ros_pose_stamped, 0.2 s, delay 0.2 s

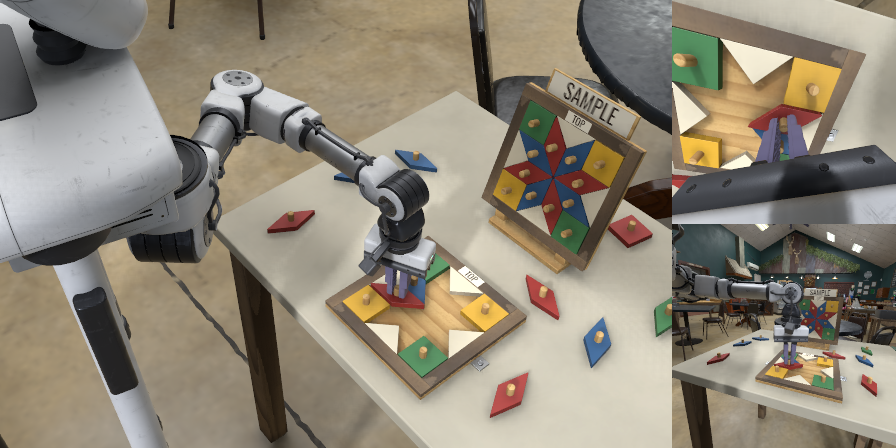R 593 -32 843, 0 0 -100, -63 77 0, 11. Base. Camera 133 -809 1921, 28 64 -71, 91 -42 -2
pose: {position: {x: 0.5928, y: -0.0318, z: 0.8427}, orientation: {x: 0.336, y: -0.942, z: 0.001, w: 0.000}}
gripper: {position: 0.0113}
base: {forward: 0.0000, left: 0.0000, turn_left: 0.000}

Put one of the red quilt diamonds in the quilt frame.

pose: {position: {x: 0.5928, y: -0.0293, z: 0.8358}, orientation: {x: 0.337, y: -0.942, z: 0.001, w: -0.001}}
gripper: {position: 0.0005}
base: {forward: 0.0001, left: -0.0001, turn_left: 0.000}
